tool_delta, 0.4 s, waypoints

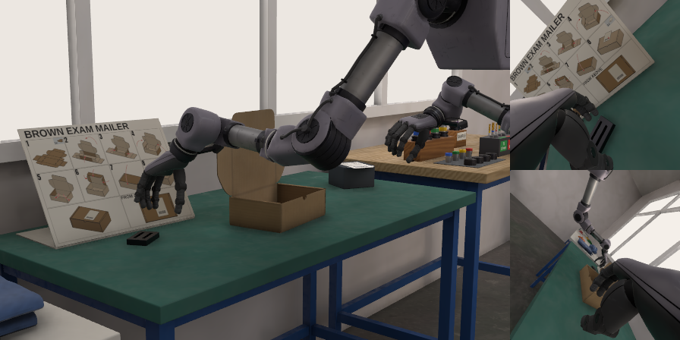R 418 260 1854, -44 89 -11, -71 -42 -57, 42, tips 15 19 125, 23 75 126, 5 76 126, -13 75 122, -34 76 109. L -214 336 1542, -8 99 -10, 79 0 -62, 69, tips 15 -5 124, 24 -89 126, 5 -89 126, -15 -89 122, -37 -89 109. Base. Camera 1221, 0 16 99, 100 0 0

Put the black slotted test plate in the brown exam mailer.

R499500501499500500501t500500500i500500500m500500500r500500500l500500500 L472462514494499453501t500501500i500500500m500499500r500500500l500499500 B499500500
